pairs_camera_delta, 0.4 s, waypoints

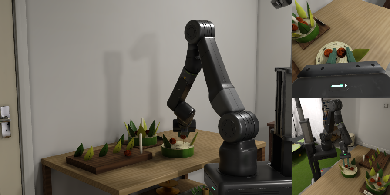R 189 190 1949, 4 54 84, 100 0 -4, 30. Base. Camera 533, -1 -99 -13

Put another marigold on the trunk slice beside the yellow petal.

position x=+0 y=+3 z=+0 rotation rx=-0.1 ry=+0.0 rz=-0.2 grip=-3
